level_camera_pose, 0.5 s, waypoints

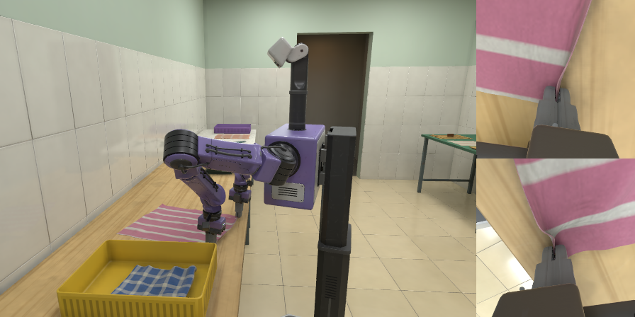R -1 602 1340, -6 100 2, -94 -7 35, 2. L -108 602 1044, -7 100 3, 94 7 -34, 4. Base. Camera 616, 0 24 97, 100 1 0
R500651585494600502406493535002 L473651511493600503594507466004 B500500500

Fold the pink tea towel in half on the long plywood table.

R498648586494600502406493535000 L471648512493600503594507466006
